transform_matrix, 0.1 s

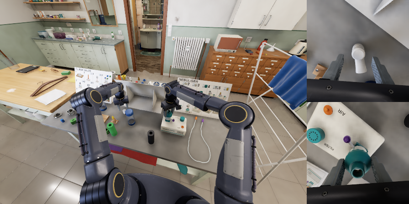R 542 33 148, 0 -1 -100, -67 75 -1, 50. L 578 421 62, 0 0 -100, 48 -88 0, 54. Base. Head 14 43. Camera 54 22 708, 71 18 -68, 25 -97 0
right matrix: -0.746 -0.665 0.000 0.542 -0.665 0.746 -0.012 0.033 0.009 -0.009 -1.000 0.148; gripper: 0.050
left matrix: 0.877 0.480 -0.001 0.578 0.480 -0.877 0.000 0.421 -0.001 0.000 -1.000 0.062; gripper: 0.054
base: 0.000 0.000 0.000
head: 0.249 0.751

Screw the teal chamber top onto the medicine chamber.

right matrix: -0.747 -0.665 0.000 0.542 -0.665 0.747 -0.011 0.033 0.008 -0.009 -1.000 0.144; gripper: 0.040
